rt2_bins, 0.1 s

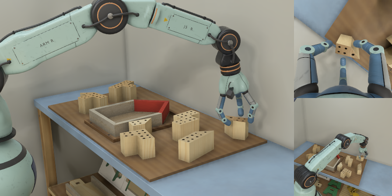R 687 -190 77, 20 -5 -98, -31 95 -11, 61, tips 0 -38 146, 33 19 147, -33 19 147. Base. Camera -122 -1272 576, 40 87 -31, 90 -43 -4

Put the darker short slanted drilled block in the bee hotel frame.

0 128 128 125 128 128 128 146 128 128 128 128 128 128 128 128 128 128 128 128
